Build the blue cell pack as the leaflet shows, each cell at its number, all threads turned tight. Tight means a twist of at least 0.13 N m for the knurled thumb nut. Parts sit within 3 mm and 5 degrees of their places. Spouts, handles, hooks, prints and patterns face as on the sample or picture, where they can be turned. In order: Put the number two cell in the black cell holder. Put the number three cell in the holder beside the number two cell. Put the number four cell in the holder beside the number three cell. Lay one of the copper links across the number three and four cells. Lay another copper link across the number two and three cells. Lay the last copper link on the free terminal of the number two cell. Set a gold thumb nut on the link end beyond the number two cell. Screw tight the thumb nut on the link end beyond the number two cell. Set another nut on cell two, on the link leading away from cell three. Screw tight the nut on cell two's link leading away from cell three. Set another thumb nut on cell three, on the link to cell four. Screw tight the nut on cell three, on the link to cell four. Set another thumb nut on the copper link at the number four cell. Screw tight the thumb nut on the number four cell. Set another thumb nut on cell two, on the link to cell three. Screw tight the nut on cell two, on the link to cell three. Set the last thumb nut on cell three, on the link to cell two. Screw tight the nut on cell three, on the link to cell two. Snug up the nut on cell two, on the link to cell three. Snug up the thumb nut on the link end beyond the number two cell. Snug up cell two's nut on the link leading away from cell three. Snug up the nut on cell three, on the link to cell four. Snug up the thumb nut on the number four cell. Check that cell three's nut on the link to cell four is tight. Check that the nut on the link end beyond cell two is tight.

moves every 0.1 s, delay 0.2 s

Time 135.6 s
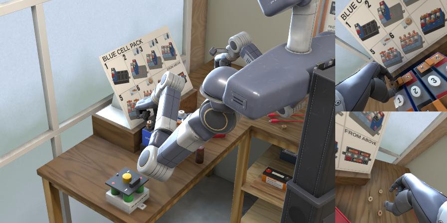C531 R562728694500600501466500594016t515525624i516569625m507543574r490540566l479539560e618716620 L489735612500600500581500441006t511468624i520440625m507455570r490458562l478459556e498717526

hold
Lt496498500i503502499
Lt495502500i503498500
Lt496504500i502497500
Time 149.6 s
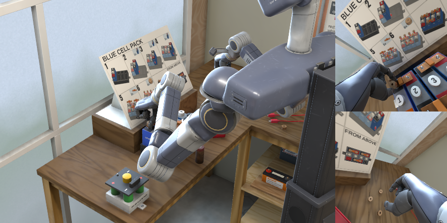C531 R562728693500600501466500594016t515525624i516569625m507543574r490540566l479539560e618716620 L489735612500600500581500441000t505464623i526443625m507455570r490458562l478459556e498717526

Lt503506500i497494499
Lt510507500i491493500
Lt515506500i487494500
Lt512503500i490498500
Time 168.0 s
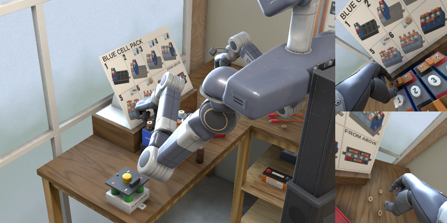C531 R562728693500600501466500594016t515525624i516569625m507543574r490540566l479539560e618716620 L489735612500600500581500441007t517469623i515439625m507455570r490458562l478459556e498717525

Lt497487496
Lt497486496i504514495
Lt498485496i504515495
Lt498484496i504515495
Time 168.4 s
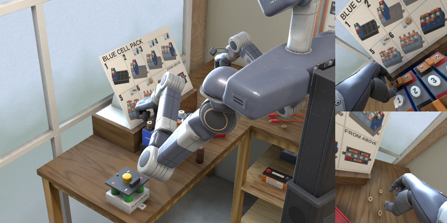C531 R562728694500600501466500594016t515525624i516569625m507543574r490540566l479539560e618716620 L489735612500600500581500441007t514469624i517439625m507455570r490458562l478459556e498717526

Li502515495
Lt501484497i500516495
Lt503484497
Lt496499500i504501500
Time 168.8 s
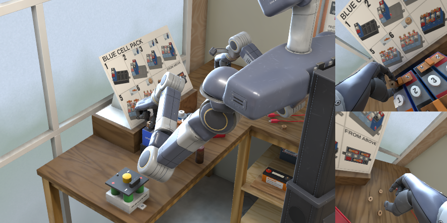C531 R562728693500600501466500594016t515525624i516569625m507543574r490540566l479539560e618716620 L489735612500600500581500441003t507466623i524441625m507455570r490458562l478459556e498717526

Lt495502500i505499500
Lt497503500i503497500
Lt502506500i497495500
L501500499t510507500i491493500
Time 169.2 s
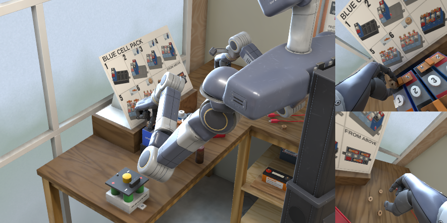C531 R562728693500600501466500594016t515525624i516569625m507543574r490540566l479539560e618716620 L489735612500600500581500441002t502466624i529442625m507455570r490458562l478459556e498717526

Lt514506500i486494500
Lt512503500i489498500
Lt507496499i495505499
Lt503488497i501512497
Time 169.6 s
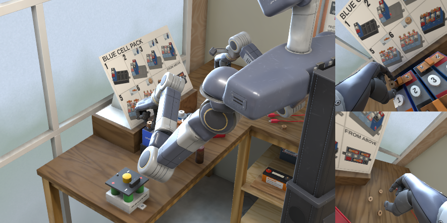C531 R562728693500600501466500594016t515525624i516569625m507543574r490540566l479539560e618716620 L489735612500600500581500441012t513472624i518435626m507455570r490458562l478459556e498717525

Lt501484496i502516496
Lt497487497i502515496
hold
Lt497487496i503514495
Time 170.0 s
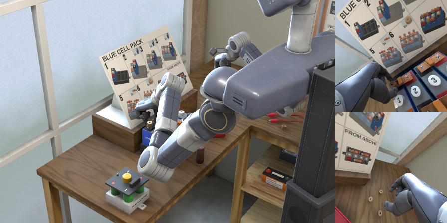C531 R562728693500600501466500594016t515525624i516569625m507543574r490540566l479539560e618716620 L489735612500600500581500441007t517469623i516439625m507455570r490458562l478459556e498717525

Lt497486496i504515495
Lt497485496i504515495
Li504515495
Lt499484497i503516495
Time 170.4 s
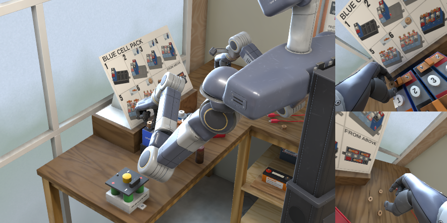C531 R562728694500600501466500594016t515525624i516569625m507543574r490540566l479539560e618716620 L489735612500600500581500441006t513469623i518439626m507455570r490458562l478459556e498717525

Lt500484497
Lt502484497i500516495
Lt497498500i503503499
Lt495501500i504500500
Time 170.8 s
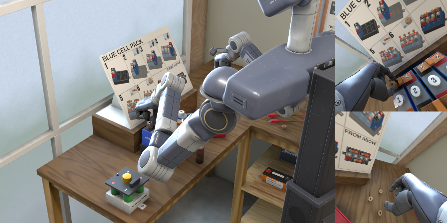C531 R562728693500600501466500594016t515525624i516569625m507543574r490540566l479539560e618716620 L489735612500600500581500441002t506465624i525441626m507455570r490458562l478459556e498717525

Lt496503500i503498500
Lt500505500i499496500
Lt507507500i493493500
Lt513507500i488493500
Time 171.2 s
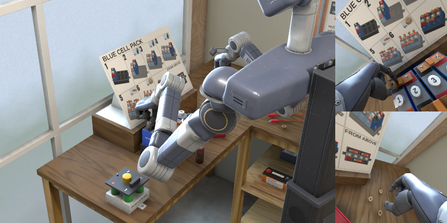C531 R562728693500600501466500594016t515525624i516569625m507543574r490540566l479539560e618716620 L489735612500600500581500441002t501466624i529442625m507455570r490458562l478459556e498717525

Lt514505500i488495500
Lt509499499i493502499
Lt504491498i498509498
Lt501485497i501515497
